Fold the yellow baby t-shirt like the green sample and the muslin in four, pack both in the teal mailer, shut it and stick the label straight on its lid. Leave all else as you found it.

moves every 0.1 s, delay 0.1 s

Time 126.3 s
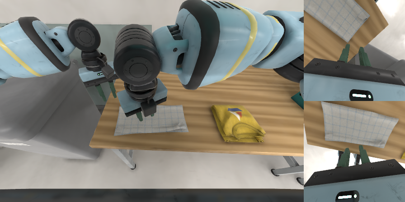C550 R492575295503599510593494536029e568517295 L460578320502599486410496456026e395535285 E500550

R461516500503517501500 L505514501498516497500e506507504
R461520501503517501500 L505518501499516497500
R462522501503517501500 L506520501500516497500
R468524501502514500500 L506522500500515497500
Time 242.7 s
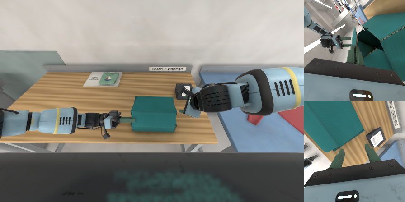C550 R538600329488583554530451582063e618531290 L482615317600499499502559581002e380565281 E500550

R461502488494491489500e450487526 L500502501507499502500
R465503491494492491500e455492521 L500501501504500501500
R471507493496494493500e462498516 L500501501502500501500
R475511494497496495503e468504513
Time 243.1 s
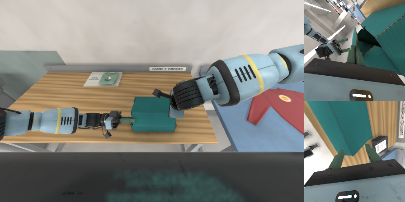C550 R520601324496590544509456589066e593525303 L482616318600499499501551586002e380566281 E500550

R479511496498497497500e474504509
R484514497498497497500
R488512498498497497500
R490508499
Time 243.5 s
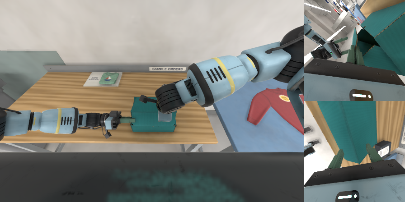C550 R512607322499591541502459591069e583528307 L482616318600500499501551586002e380566281 E500550

R494506499499499499500
R496504499
hold
hold
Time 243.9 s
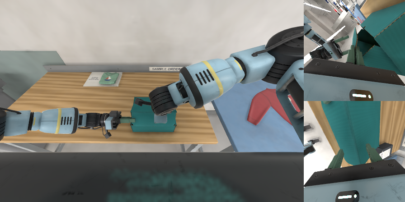C550 R509609322500592540500460592069e580529307 L482616318600500499501551586002e380566281 E500550

hold
R500502502499500500503
R500505503497500500505
R501507504496500500500
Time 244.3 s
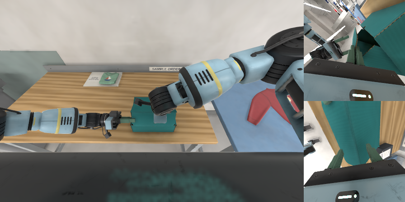C550 R509610322500592539500461592074e580530307 L482616318600500499501551586002e380566281 E500550

R501508505495500500500
R500510505495500500500
R500510504495500500500
R500508502
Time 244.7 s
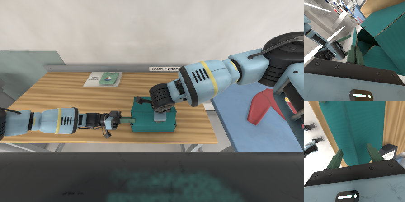C550 R509614324500595532500468595074e581533308 L482616318600500499501551586002e380566281 E500550

R500506501
R500504500
hold
hold
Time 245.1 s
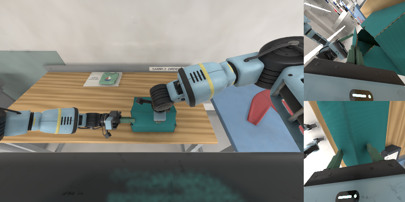C550 R509616325500595531500469595074e581534308 L482616318600500499501551586002e380566281 E500550

R500502501500500500496
R500503501
R500505501
R500506501
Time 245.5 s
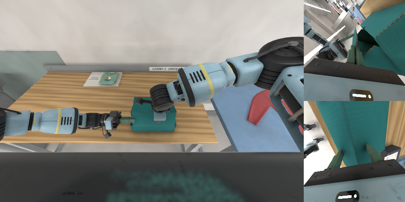C550 R509616325500595531500469595070e581534308 L482616318600500499501551586002e380566281 E500550

hold
R500504501500500500495
hold
hold
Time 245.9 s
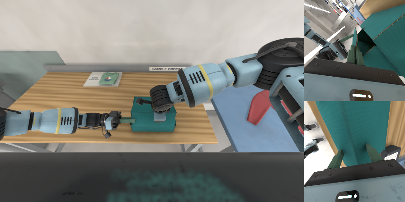C550 R509617325500595532501468595070e580534308 L482617318600501499500550586002e380566281 E500550

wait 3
R500502500499500500490
R500501500 L500498500500500499511
R500501500 L500498499
R501503500500500499506 L500498498
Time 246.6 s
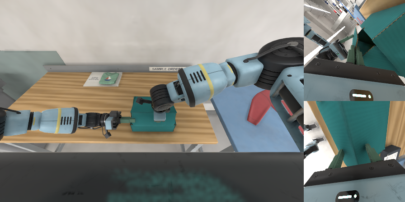C550 R509616325500595531500469595061e581534308 L482616318600500499501550587011e380565281 E500550

L499500498
L499499498
R500501501
L500500499
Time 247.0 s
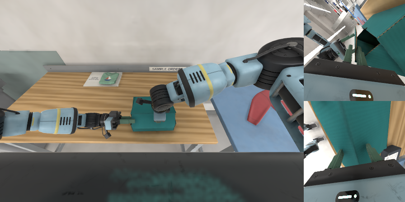C550 R509616325500595531500469595069e580534308 L482616317600500499500550586014e380565281 E500550

hold
hold
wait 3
L497499499
L492499499
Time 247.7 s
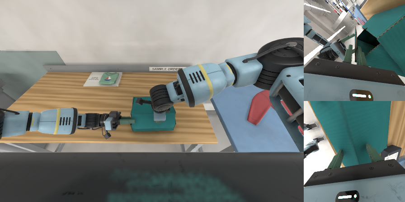C550 R509617325500595530500470595069e580534308 L481616317600500499500550586014e379565281 E500550

L485499499
L479500500
R500501501500500500500 L477501501
L478501502501500500496
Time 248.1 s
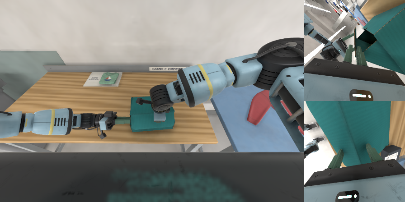C550 R509617325500595530500470595069e581535308 L473616317600500499501550586013e376563278 E500550

R500500500 L484502505506500503500
L490504509511501506497
L493506513514501507500
L494508516514501507497e505494508
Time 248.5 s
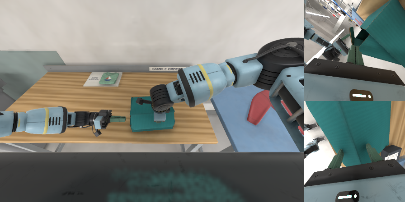C550 R509617325500595530500470595069e581534308 L468617320600507499498538593001e375561277 E500550

L495509519514501507500e508492512
L497510521514501508500
L501511521514501508500e511496513
L505510521513501507500e513496515
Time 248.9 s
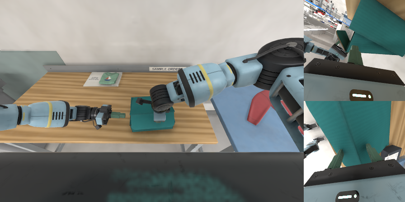C550 R509617325500595530500470595069e581534308 L467621329598518500497517599000e379559282 E500550

L508509520512501506500e513499514
L509510517510501506500e512502511
L507506513507500504500e510500508
L505504508504500502500e507498506
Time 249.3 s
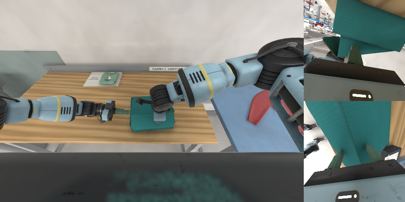C550 R509616325500595530500470595069e581534308 L470625336597525503497502600000e384559288 E500550

hold
L501501501
hold
hold
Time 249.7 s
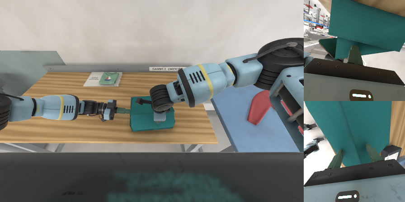C550 R509616325500595530500470595069e581534308 L471625337597526503497500600000e385558288 E500550

hold
L500502501
L500504501
L501505500
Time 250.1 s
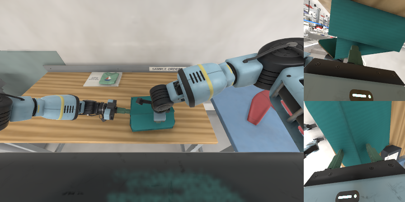C550 R509616325500595530500470595069e581534308 L471626337597526503497500600000e386559289 E500550

L501504500
L501503500
hold
hold
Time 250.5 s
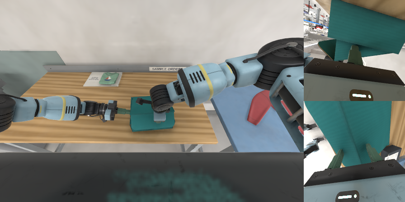C550 R509616325500595530500470595069e581534308 L471627337597526503497500600000e386560289 E500550

hold
L500501500
L499502500
hold
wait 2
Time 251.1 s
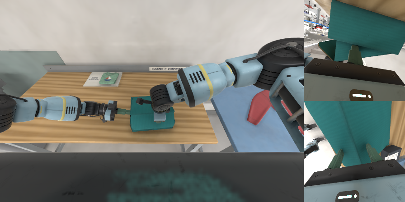C550 R509616325500595530500470595069e581534308 L471628337597526503497500600000e386560289 E500550

L500501500
L500502500
L500502500
hold
hold
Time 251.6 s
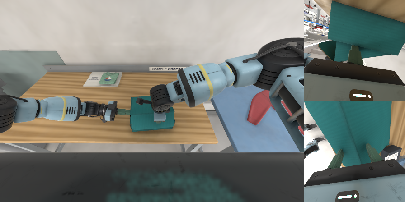C550 R509616325500595530500470595069e581534308 L471628337597526503497500600000e387561289 E500550

L500502500
hold
L500502500
hold
L500502500500500501500
hold
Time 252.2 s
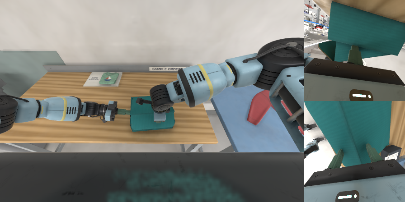C550 R509617325500595530500470595069e581534308 L471629337597525503497500600000e387561289 E500550

hold
L500503500
L500504500
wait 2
L500505499
R500500501500500500503 L500506499
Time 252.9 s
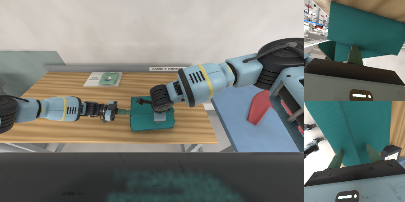C550 R509617325500595530500470595069e581535308 L471629338597525503497500600000e387561289 E500550

R499500503500498500503 L500507499
R497500504500495500497
R497500505501494500500
R498499505503494500497
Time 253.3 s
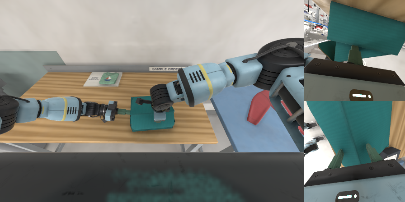C550 R508617326498595530494470595070e581535308 L471629338597525503497500600000e387562289 E500550

R500498505505496500500
R500497506507499501497
R500497506507500501500e499495500
R499497506507500501497
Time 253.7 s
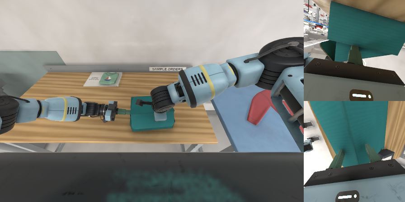C550 R508615327497592538491462592065e581533308 L471629338597524503497500600000e387562289 E500550

R499498506507500501500
R499499505507500501500
R500500504505500500500
hold
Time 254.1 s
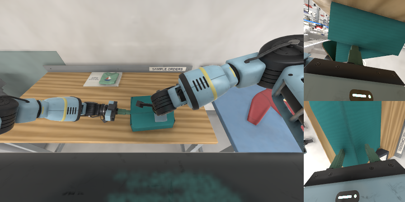C550 R508615328496589545491455589062e580533308 L471629338597524503497500600000e387562289 E500550

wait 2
L500508499
R500501503501501500496 L500509499
R499501503502500500500
R499502504503499501496
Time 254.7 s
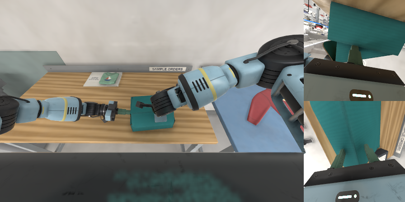C550 R508615329496589546491454588059e580533308 L471629338597524503497499600000e387562289 E500550

R499502504503499501500 L499510499
R499502504503500500496
R499501505503500500500
R499500506503500501495
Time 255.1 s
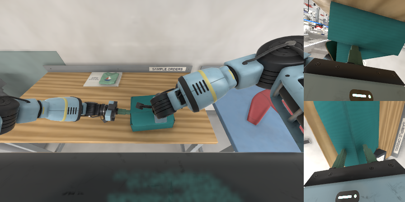C550 R508615329495587549490451586052e580534309 L471629338597524503497499600000e387562289 E500550

R499500506503500501500
R499499506
R499500505502500500500
hold
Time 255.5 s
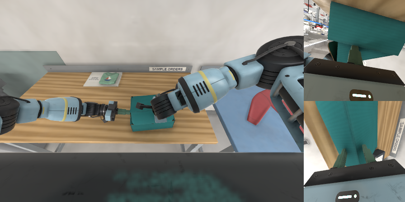C550 R508615330495586551491448585047e580534309 L471629338597524503497499600000e387562289 E500550

hold
R499501505
R499502506
R499503507
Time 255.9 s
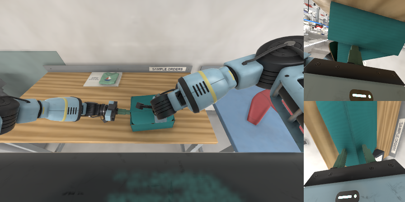C550 R508615331495586552490448585047e580534309 L471629338597524503497499600000e387562289 E500550

R499503508
R499503508
R499502507
R499502506
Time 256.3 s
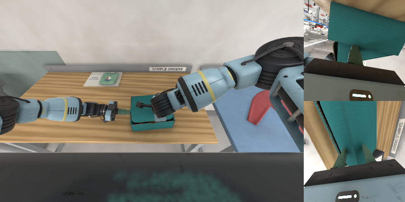C550 R508615332495586551490448585047e580534309 L471629338597524503497499600000e387562289 E500550

R500502506
hold
hold
R500501504
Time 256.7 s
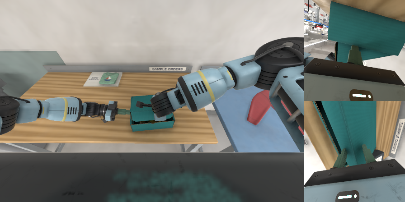C550 R508616333495586551490448585047e580534309 L471629338597524503497499600000e387562289 E500550

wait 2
R500503503502501501500
R500506502504501501500
R500509501505500500500
R500510501506500500500
R500511501507500501500e494508501
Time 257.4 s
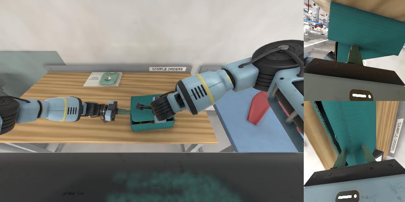C550 R508618332495583556491444582047e579537309 L471629338597524503497499600000e387562289 E500550

R500511500507500501500
R500510501506500501500
R500511501506500501500
R499508501505500501500
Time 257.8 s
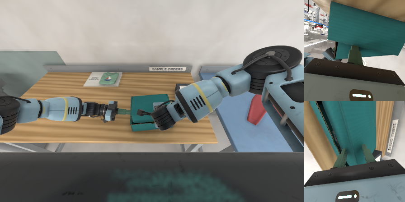C550 R508622331493578563492437577047e577541310 L471629338597524503497499600000e387562290 E500550

R499506502503500500500
R499503503502500500500
hold
R500501503
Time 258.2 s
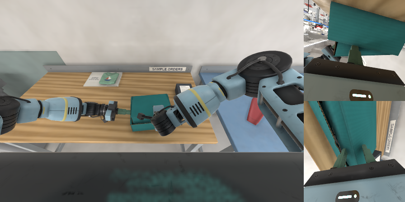C550 R508624331493575566492434575047e576543310 L471629338597524503497499600000e387562290 E500550

hold
R500501503500501500505
R500501502496501500500
R500502500492500499508
R500502499489500499500
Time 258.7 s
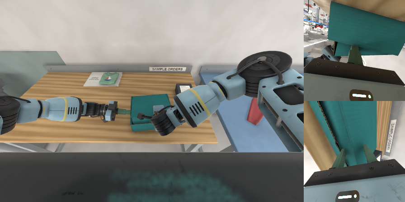C550 R508624331494578562492437578059e577542310 L471629338597524503497499600000e387562290 E500550

R501503497487500499508
R501503495486500499500
R501503494487500498506
R500505494488500499500
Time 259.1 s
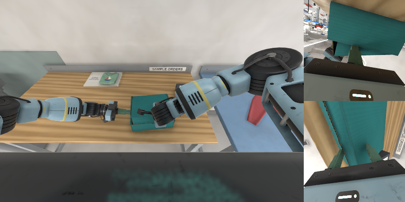C550 R508625329495588546491453588074e579540309 L471629338597524503497499600000e387562289 E500550

R500506495490500499500e499498500
R501509496493500499500
R500511498496500499500
R500512498498500500500
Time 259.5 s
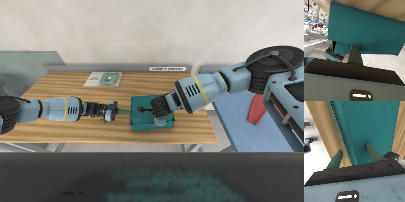C550 R508628326497594535490465593074e578540309 L471629338597524503497499600000e387562289 E500550

R500511499
R500510499
R500509500
R500507501
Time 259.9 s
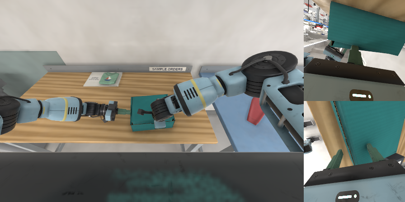C550 R508632326496594535490465593074e578543309 L471629338597524503497499600000e387562289 E500550

R500505501
hold
hold
R500504501
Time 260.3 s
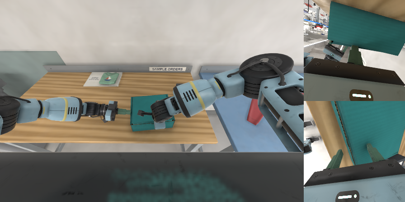C550 R508633326496594535490465593074e578544309 L471629338597524503497499600000e387562289 E500550

R500506501
R500506501
R500505501
R500504501
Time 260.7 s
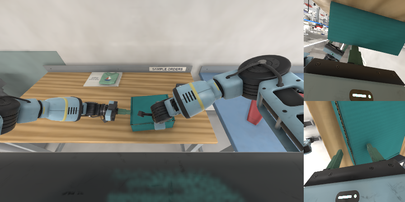C550 R508635326496594535490465593074e577545309 L471629338597524503497499600000e387562289 E500550

hold
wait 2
R500502501
R500503501
hold
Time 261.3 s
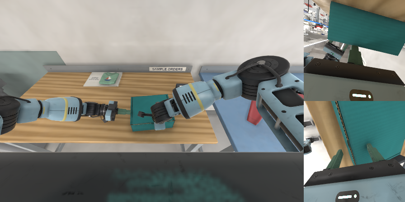C550 R508635326496594535490465593074e577546309 L471629338597524503497499600000e387562289 E500550

hold
hold
R500502501
R500503501
hold
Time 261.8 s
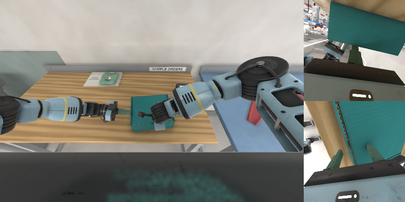C550 R508636326496594535490465593074e577546309 L471629338597524503497499600000e387562289 E500550

hold
hold
R500503501
hold
hold
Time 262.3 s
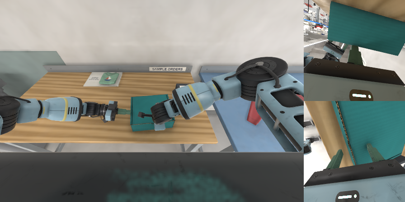C550 R508637325496594535490465593074e577547309 L471629338597524503497499600000e387562289 E500550

hold
R500503501
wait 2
R500499501 L499506498
R500493501499500500497 L498501498
R501485501 L498493499
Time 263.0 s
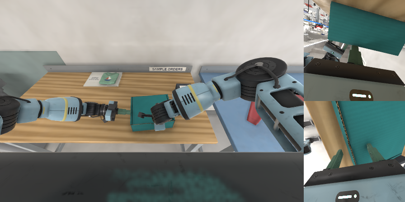C550 R508636325497594535490465593074e578546309 L471629337597524503497500600000e387561289 E500550

R502480500500500500494e503483499 L499485500
R503479500 L499480500
R505481500499500500495 L498483499
R506486500 L498487500
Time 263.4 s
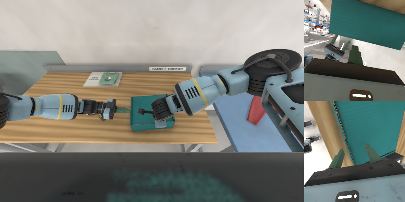C550 R510628325496594535490465593060e580539309 L471622337596526503497500600000e384555288 E500550

R506490501 L499490500
R503495500
R501499500
L500501499
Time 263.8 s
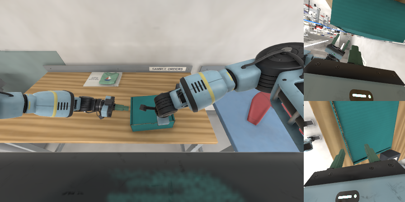C550 R511623326496594534490466593060e582537308 L470618337596527503497500600000e383553287 E500550

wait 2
L500501500
L500502500
R500502500
hold
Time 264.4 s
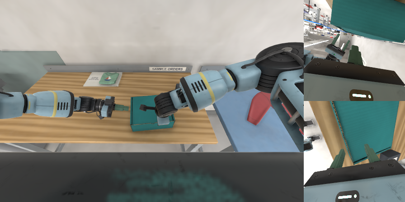C550 R512624326496594534490466594060e582537308 L470619337596526503497500600000e383554287 E500550

hold
hold
R504500501501500500500
R509499503503501500497
R518498506505501500500
